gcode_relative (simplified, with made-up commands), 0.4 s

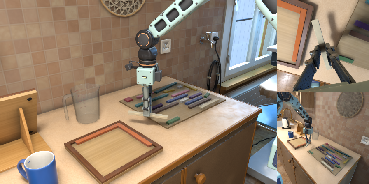R 541 125 86, 0 0 -100, 41 -91 0, 17. Base. Camera 38 783 513, 59 -71 -39, -77 -64 -1

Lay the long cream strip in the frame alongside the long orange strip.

G91 G1 X2.0 Y50.5 Z-6.6 A0.3 B0.2 C-15.3 S12.4
